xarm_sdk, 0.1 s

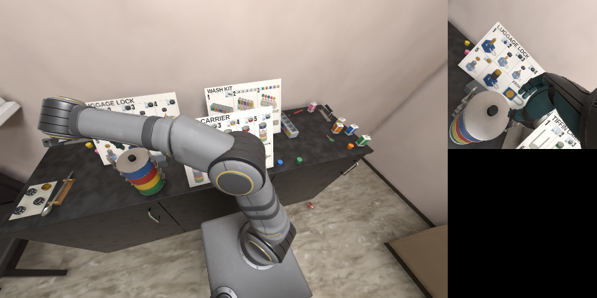R 410 369 291, 8 3 -100, 99 -6 8, 36, tips 13 15 105, 18 64 105, 3 63 106. Base. Head -15 50. Camera 13 142 641, 62 -17 -77, -26 -97 0
arm.set_servo_cartesian([409.9, 368.5, 291.1, 175.4, -2.1, 86.5])
arm.set_gripper_position(382)
arm.move_thumb(12.8, 14.7, 104.9)
arm.move_index(17.7, 63.8, 105.2)
arm.move_middle(3.3, 63.2, 105.5)
base.move(0.0, 0.0, 0.0)
head.move(-14.9, 50.4)

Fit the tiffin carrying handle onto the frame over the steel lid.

arm.set_servo_cartesian([410.5, 367.3, 291.2, 175.5, -2.1, 86.5])
arm.set_gripper_position(385)
arm.move_index(17.6, 63.8, 105.1)
arm.move_middle(3.3, 63.3, 105.5)
base.move(0.6, -29.1, 0.0)
